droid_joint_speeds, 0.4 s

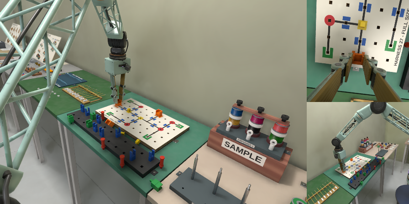R joints -39 50 80 0 51 -51, 746 572 50, 0 0 -100, -100 1 0, 29. Torso joints 58. Base. Camera 103 -249 530, 69 58 -43, 67 -74 7

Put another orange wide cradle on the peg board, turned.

[0.00, 0.01, 0.00, 0.00, -0.01, 0.00, 0.89, 0.000, 0.000, 0.000, 0.000]
